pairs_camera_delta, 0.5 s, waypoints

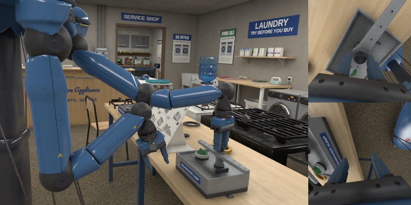R 14 232 950, 26 88 41, -90 38 -23, 60. L 269 177 1014, -3 98 18, -74 10 -67, 40. Base. Camera 510, 4 -98 -19

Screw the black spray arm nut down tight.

L: position x=+0 y=+0 z=+0 rotation rx=-0.1 ry=+3.6 rz=+0.7 grip=-22 | base forward=+0 left=+0 turn_left=+0.0
